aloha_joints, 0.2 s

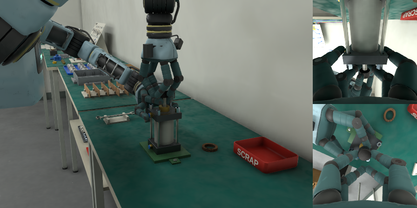R joints 134 15 -127 110 128 -60 129, 393 -37 166, 0 0 -100, 52 -86 0, 20, tips 19 -19 131, 19 17 131, -19 7 127, -19 -5 127. L joints 63 50 -96 105 0 33 -32, 408 -22 120, 0 -100 -7, 100 0 0, 70, tips 18 39 131, 19 -47 131, -19 -10 131, -19 11 131. Torso joints 657. Base. Camera 120 -714 359, 35 89 -29, 93 -36 -1
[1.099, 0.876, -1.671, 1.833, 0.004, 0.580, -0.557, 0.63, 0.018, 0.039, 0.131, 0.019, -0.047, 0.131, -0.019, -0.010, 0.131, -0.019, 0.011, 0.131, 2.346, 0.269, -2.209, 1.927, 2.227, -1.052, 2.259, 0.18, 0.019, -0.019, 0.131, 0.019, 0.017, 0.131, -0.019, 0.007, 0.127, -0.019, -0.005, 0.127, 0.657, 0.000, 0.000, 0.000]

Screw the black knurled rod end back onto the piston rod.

[1.099, 0.878, -1.671, 1.835, 0.004, 0.581, -0.557, 0.49, 0.018, 0.010, 0.124, 0.019, -0.004, 0.121, -0.019, 0.023, 0.110, -0.019, -0.023, 0.109, 2.369, 0.249, -2.227, 1.927, 2.258, -1.034, 2.404, 0.04, 0.019, -0.007, 0.127, 0.019, -0.001, 0.123, -0.019, 0.001, 0.124, -0.019, 0.002, 0.124, 0.658, 0.000, 0.000, 0.000]
